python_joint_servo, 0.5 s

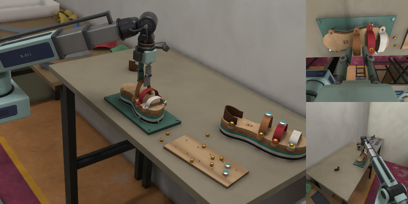R joints 43 109 97 97 0 -109 -43, 499 -422 141, 0 0 -100, 0 -100 0, 29. Torso joints 701. Base. Camera -331 -1505 795, 56 68 -48, 80 -60 7
arm.servo_j([0.755, 1.905, 0.097, 0.097, 0.001, -1.909, -0.757])
arm.gripper.move(0.029)
torso.move(0.701)
base.move(0.000, 0.000, 0.000)

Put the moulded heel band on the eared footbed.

arm.servo_j([0.713, 1.957, 0.101, 0.101, 0.001, -1.961, -0.714])
